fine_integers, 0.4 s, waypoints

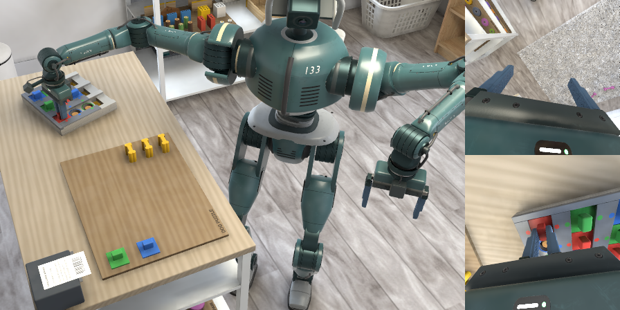R 165 -739 901, 0 0 -100, -49 -87 0, 15. L 441 327 1086, 0 0 -100, 0 100 0, 110. Base. Camera 1443 208 2092, -71 -20 -67, -29 96 2
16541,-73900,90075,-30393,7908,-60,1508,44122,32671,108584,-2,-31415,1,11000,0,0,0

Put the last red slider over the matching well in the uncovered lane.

16711,-74003,90075,-30402,7915,-81,2508,44119,32660,108613,-1,-31417,0,11000,-16,-19,0
